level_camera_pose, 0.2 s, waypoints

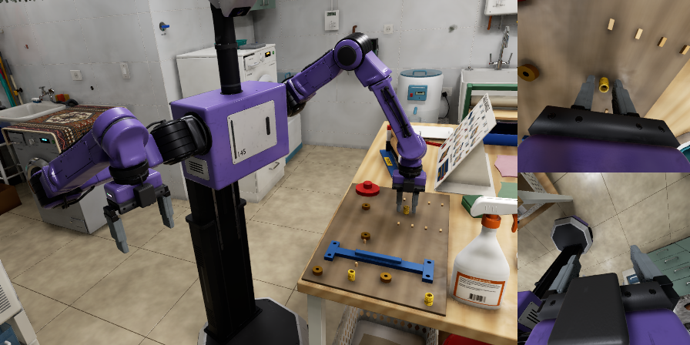R -261 391 609, 0 100 0, -68 0 -73, 94. L 428 630 1017, 0 100 0, 93 0 -37, 34. Base. Camera 661, -4 42 91, 100 9 0
R435598402500600500432500427094 L607657504500600500593500463034 B500500500

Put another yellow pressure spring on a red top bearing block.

L607658504500600501593500463009
